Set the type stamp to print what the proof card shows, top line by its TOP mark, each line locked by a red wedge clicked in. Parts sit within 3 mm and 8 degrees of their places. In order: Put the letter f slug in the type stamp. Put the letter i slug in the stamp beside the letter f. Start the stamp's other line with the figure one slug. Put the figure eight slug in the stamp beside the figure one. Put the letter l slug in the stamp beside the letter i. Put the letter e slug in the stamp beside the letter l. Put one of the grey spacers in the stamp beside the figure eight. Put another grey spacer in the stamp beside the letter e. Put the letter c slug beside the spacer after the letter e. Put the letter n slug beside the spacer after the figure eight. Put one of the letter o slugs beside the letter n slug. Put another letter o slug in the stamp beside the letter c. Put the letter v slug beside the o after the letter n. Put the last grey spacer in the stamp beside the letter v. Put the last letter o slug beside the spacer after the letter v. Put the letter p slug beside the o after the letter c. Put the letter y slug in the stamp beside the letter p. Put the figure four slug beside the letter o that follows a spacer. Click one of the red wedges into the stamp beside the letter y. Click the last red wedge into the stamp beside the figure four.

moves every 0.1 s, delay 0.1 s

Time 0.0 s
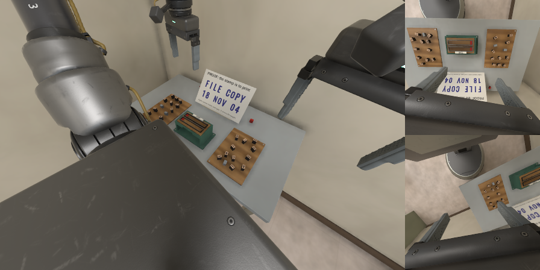C554 R540546282500600500436500577110e569470221 L480561375500600500436500577110e424485344

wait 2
L499500500
L497500500499501498500
L494500499499503497500
L492501499498504496500e485505497
L491502499498505495500e483505495
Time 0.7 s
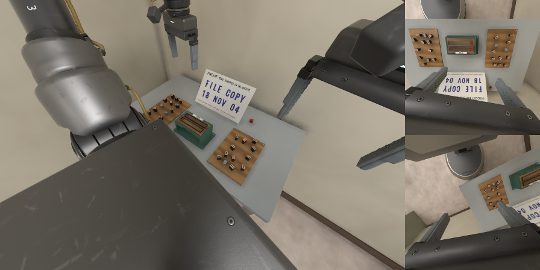C554 R540546282500600500436500577110e569470221 L479561375502600499437502578110e421487344

L490502499497506494500e480508495
L489503498497507492500e475512495
L488504497497508491500e473515495
L488506496497510489500e471518496
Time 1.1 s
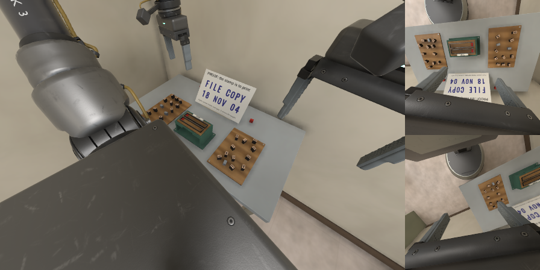C554 R540546282500600500436500577110e569470221 L475562374511599495444510583110e414490342

L490508495497512488500e470522496
L492509494497514486500e470525497
L494511492497516485500e470529498
L498512491498517484500e472532500
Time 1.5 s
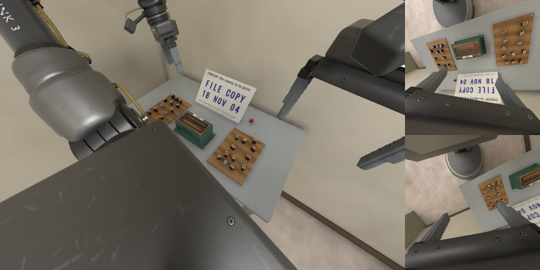C554 R540546282500600500436500577110e569470221 L471565372526596488461522590110e402498341

L502514490498518482500e474536502
L506516490499519481500e476540504
L511518490500520480500e481543508
L518521491502520480500e486548513
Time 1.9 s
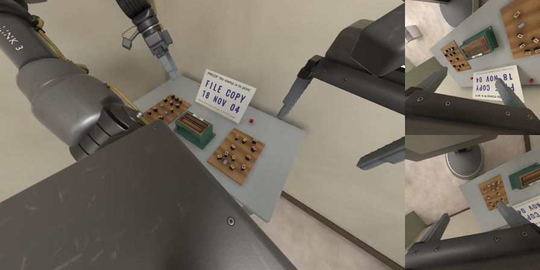C554 R540546282500600500436500577110e569470221 L471571369544587477491530595110e391513342

L526523491503519480500e493551518
L534525491504519480500e501553523
L541526490505519481500e510551527
L548525488507519482500e519546529
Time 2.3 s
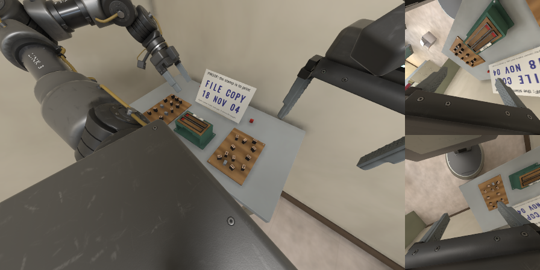C554 R540546282500600500436500577110e569470221 L480580365558573465525525594110e388532348

L553522485508520483500e527542533
L556518481510520484500e535535533
L558513478511520485500e541527533
Re500500500 L557510475512520487500e545517531
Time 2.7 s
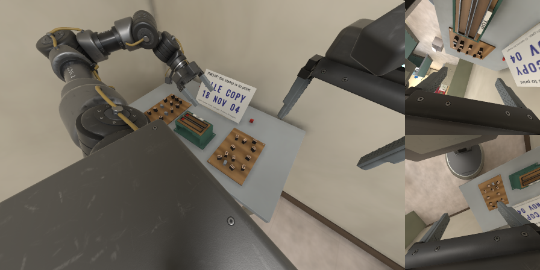C554 R540546282500600500436500577110e569470221 L498588360563563456551508586110e398550361

L554507472513520488500e547509529
L551503471516521489500e550498527
L546503471517520491500e551490522
L541501473518519492500e550482518
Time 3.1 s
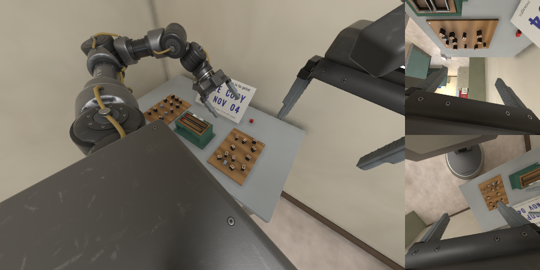C554 R540546282500600500436500577110e569470221 L523592348560561448575481564110e418554372

L536501475518518493500e548478514
L530501478518518493500e543475510
L526501482518517494500e541471506
L521501486518515496500e536468503
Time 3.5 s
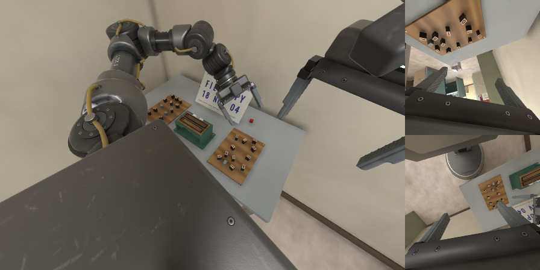C554 R540546282500600500436500577110e569470221 L536593339554567449584462538110e437546379

L517501489518513496500e532467499
L514501493517512497500e528469497
L511500496516510498500e524468495
L508500499515509498500e521470493
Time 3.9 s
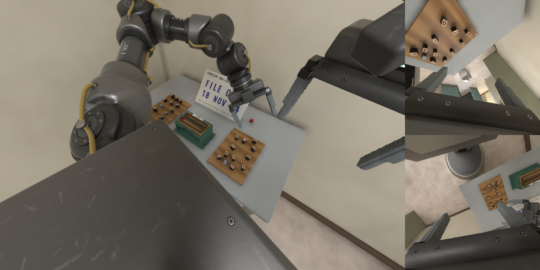C554 R540546282500600500436500577110e569470221 L545593334548577457586450506110e451533379

L506500500513508498500e517473492
L505499502511507499500e513477493
L504499503510505500500e512480493
L503499503508503500500e510485494
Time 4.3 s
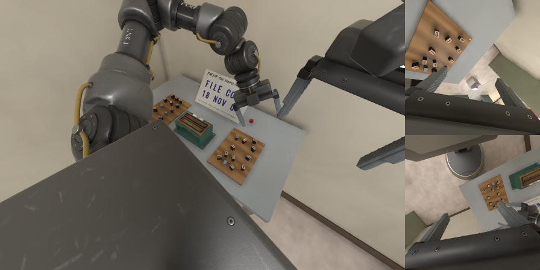C554 R540546282500600500436500577110e569470221 L548594334545583466585448487110e458522376

L501500501506502500500
L501499501
L500500501501501500500
hold
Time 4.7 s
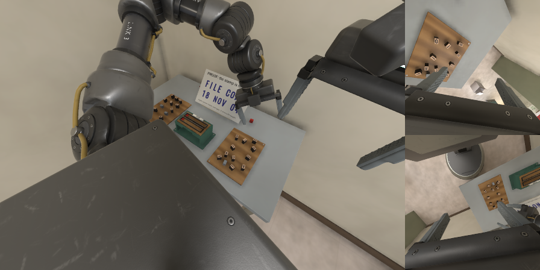C554 R540546282500600500436500577110e569470221 L549593334544585472584450480110e461518374

L500500500
hold
hold
B499500498
B495500492
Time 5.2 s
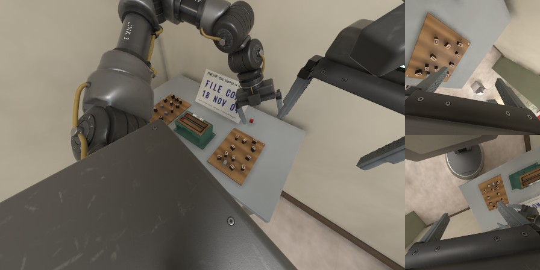C554 R540546282500600500436500577110e569470221 L549593334544585472584450479110e461518374

B489500482
B483500472
B478501463
R500499497 L500499497 B473501454
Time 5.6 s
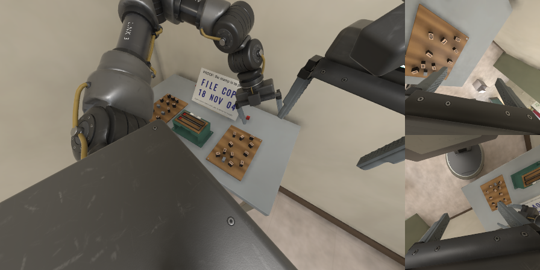C554 R540546282500600500436500577110e570470223 L549593334544585471584450479110e460518374

B468502447
B463502440
L500499499 B459502434
B455503428
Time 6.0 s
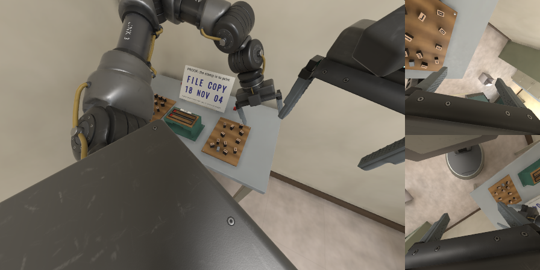C554 R540546282500600500436500577110e570470224 L549593334544585472584450479110e459518375

B453503422
R500500499 B450504417
B449504416
B448504415
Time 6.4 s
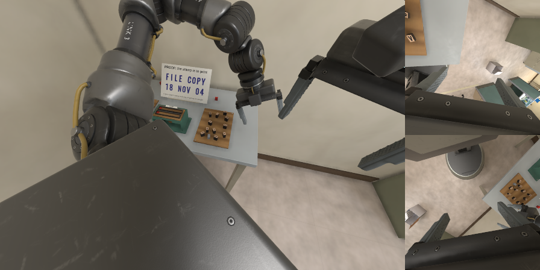C554 R540546282500600500436500577110e569470221 L549593334544585472584450479110e461518374

B447504415
L499500500 B448504414
B449504415
B451504419
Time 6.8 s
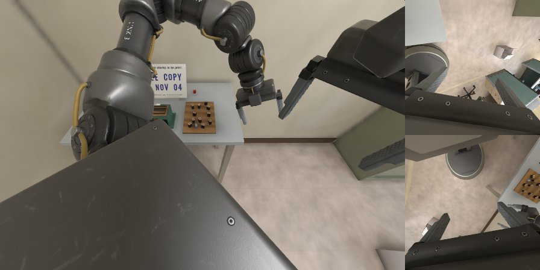C554 R540546282500600500436500577110e571470225 L549593334544585472584450479110e459518375

B452504423
B456504429
B459503434
B463503442
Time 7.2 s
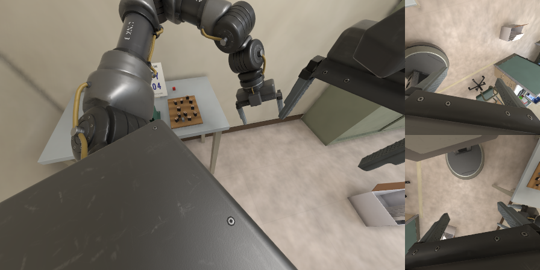C554 R540546282500600500436500577110e569470221 L549593334544585472584450479110e461518374

B468502449
B473502456
R500500501 L499500501 B478501466
R500500502 B483501474
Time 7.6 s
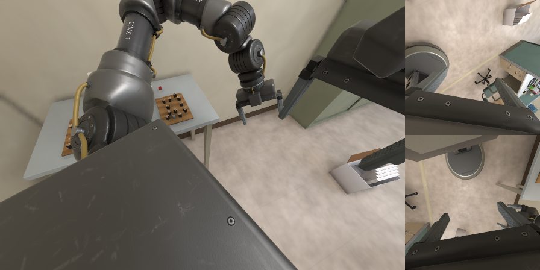C554 R540546282500600500436500577110e570470223 L549593334544585472584450479110e460518375

B490501483
R499500502 L499500502 B496501491
B497501501
B495501511
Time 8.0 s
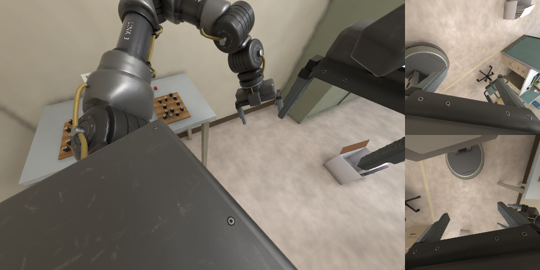C554 R540546282500600500436500577110e569470221 L549593334544585472584450479110e461518375

B490501523
B486500536
L497499499 B482500548
B478500558
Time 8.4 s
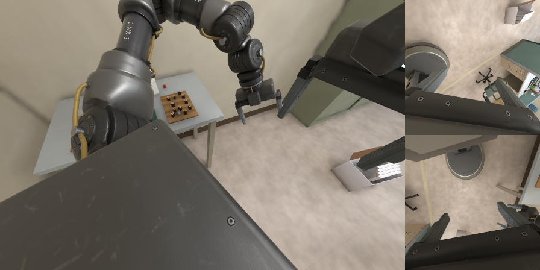C554 R540546282500600500436500577110e569470220 L548593334544585472584450479110e464518375

R499500501 B474499566
B472499575
L498499499 B469498582
B468498587
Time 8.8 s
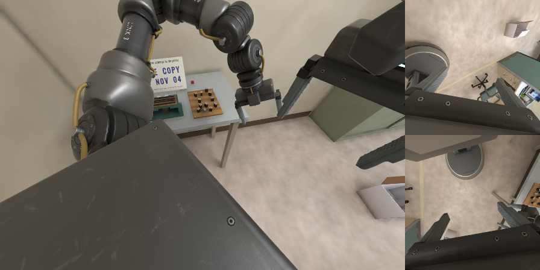C554 R540546282500600500436500577110e570470220 L548593335544585472584450479110e465518376

L499499500500499500500 B465497592
B465497592
B465497592
B465497590
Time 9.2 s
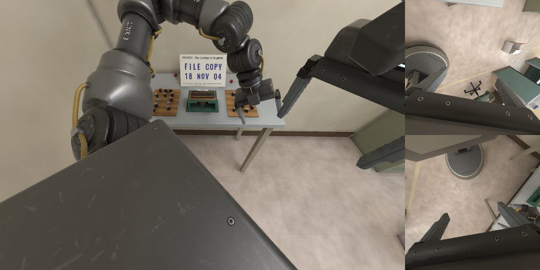C554 R540546282500600500436500577110e570470219 L548593335544585472584450480110e466518376

R500500499 B466497587
B468497582
B471497575
B473497568
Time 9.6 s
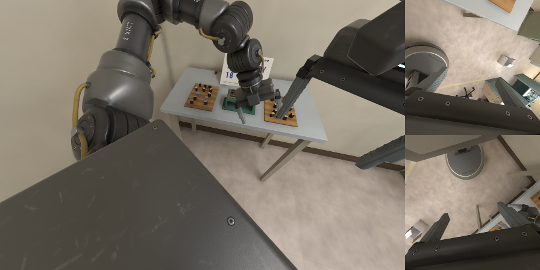C554 R539546282500600500436500577110e570470220 L548593335544585472584450480110e466518376

R502500499 L502500499 B476498559
B480498548
B484498538
L502501500 B489498527
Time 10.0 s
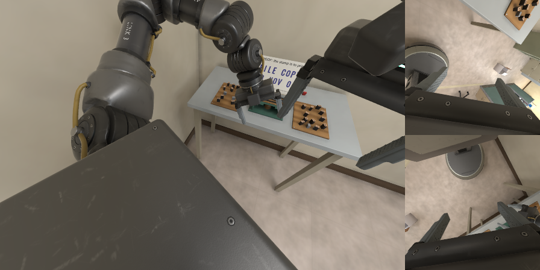C554 R540546282500600500436500577110e570470221 L548593335544585472584450480110e464518375

R502500500 L502501500 B494499515
R503500500 L503501500500501500500
B506499503
B515499505
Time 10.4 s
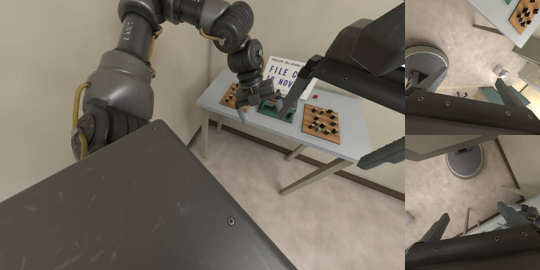C554 R540546282500600500436500577110e569470221 L549593335544585472584450479110e461518374

B526499511
B535499517
B544500523
R501501502 B552500527
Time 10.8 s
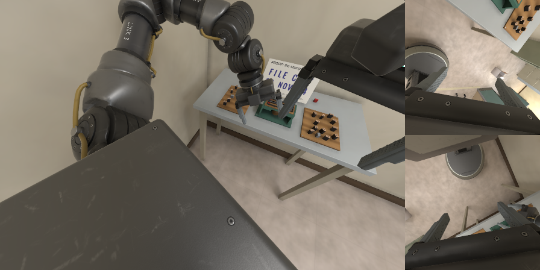C554 R540546282500600500436500577110e567470219 L549593335544585472584450479110e460518373

B559501529
B565501531
B569502533
B572502533
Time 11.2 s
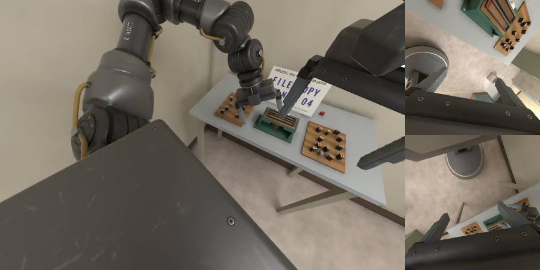C554 R540546282500600500436500577110e566470218 L549593335544585472584450479110e459518373

B573502534
B573502533
L499500500 B571502533
B569502532
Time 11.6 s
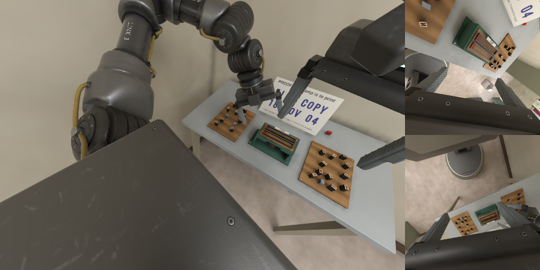C554 R540546282500600500436500577110e566470218 L549593335544585472584450479110e459518372

B564502530
B558502527
B552502523
B544502519
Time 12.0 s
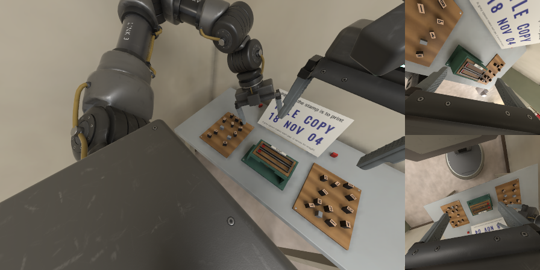C554 R540546282500600500436500577110e566470218 L548593334544585471584450479110e459518373

B535501514
L500499498 B525501509
Le502495498 B515501505
hold
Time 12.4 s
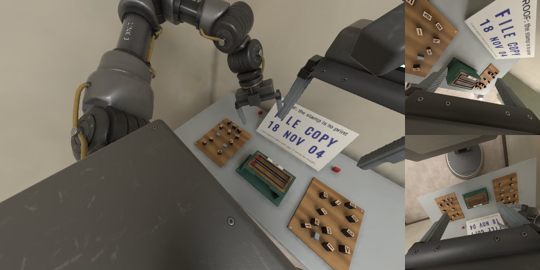C554 R540546282500600500436500577110e568470220 L549594334544585471584450479110e460518373

R498499497 L498498498
hold
hold
hold
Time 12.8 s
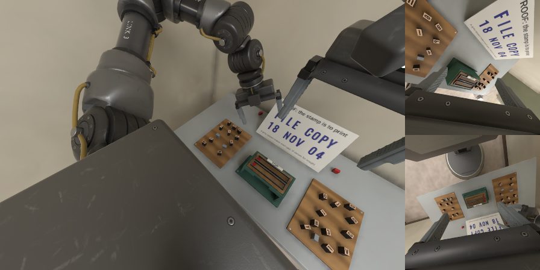C554 R540546282500600500436500577110e569470221 L549593334544585472584450479110e461517374

hold
hold
hold
R501502498500509500460 L499499501501495501460 B500500500
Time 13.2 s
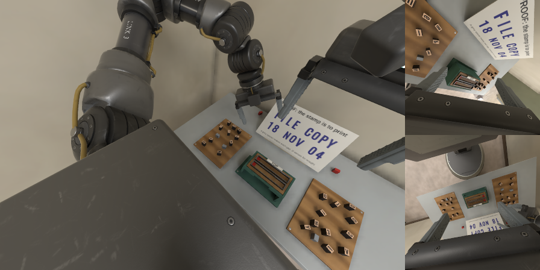C554 R540546282500600500436500577110e569470221 L549593334544585472584450479110e461517374

R504507497500520500460 L498500503502490503460
R510516492500532500460 L495504506502484505460
R517526486500542500460 L492509509503479507500
R526537479500550500460 L488515512503475508460
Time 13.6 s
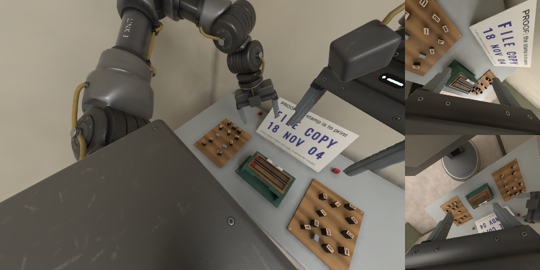C554 R542550280500600500463500593083e573472222 L547594336544588480588454492087e462515373

R532545473500554500460 L486519514503473509460e513491495
R535550469500556500460e549528491 L484522515502472509460e516492495
R536550469500557500500e546528489 L484522514501472509470e519493495
R536549469500557500500e542528488 L483522513500472510500e520500498
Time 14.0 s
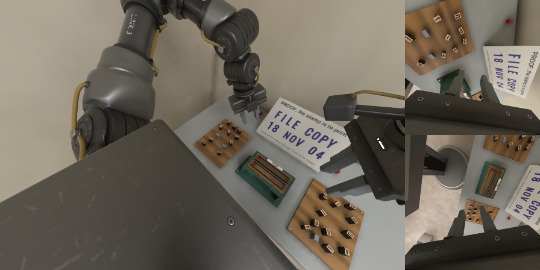C554 R554568269500600500536500593025e591481221 L541602342537593499590464524030e466512371

R535550469500557500500e540530487 L483523513499471510500e520509501
R535551470500557500500e536532487 L484523512498471509500e518512502
R534551471500557500500e534534488 L484524511497472509500
R533553472500557500500e533537489 L484524510496472509500
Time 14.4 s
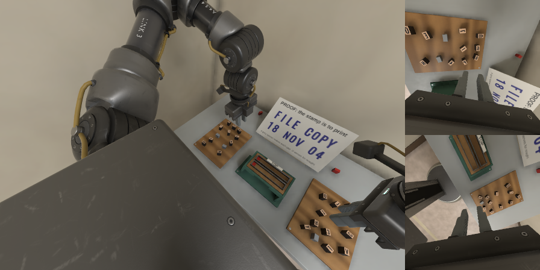C554 R569589257500600500592500540021e607494216 L535611347523597508577476559021e473515371

R531553473500556500500e530539490 L486523509496472508500e511517504
R528555475500556500500 L486524508495472508500e507525508
R525554479500556500500 L487524507494472507500
R520548483500553499500 L489521505493474506500
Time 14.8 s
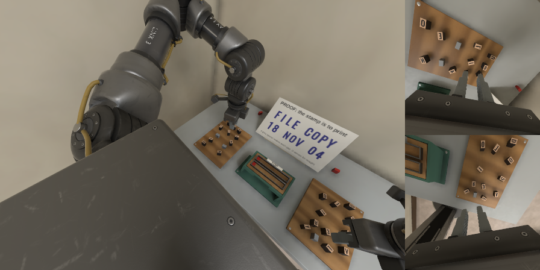C554 R581611247499600500593501464021e620510211 L529621351508599508551489585021e478521373

R515539488500547499500 L492517503494477505500
R509529491500535499500 L495512502495482503500
R505520495500524500500e505516500 L496508501497488502500
R503512497500514500500 L498505501498493501500
